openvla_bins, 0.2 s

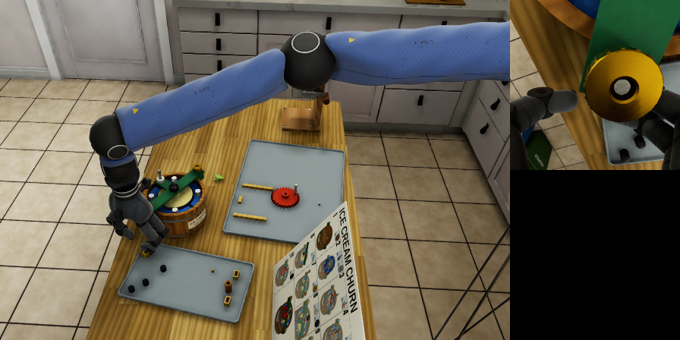R -299 184 1150, 0 74 67, 90 29 -32, 36, tips 0 -30 159, 15 28 160, -15 29 160. Base. Camera 947, 1 -74 -67

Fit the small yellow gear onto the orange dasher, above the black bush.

129 129 129 128 128 128 60 128 128 128 128 128 128 128 128 128 128 128 128
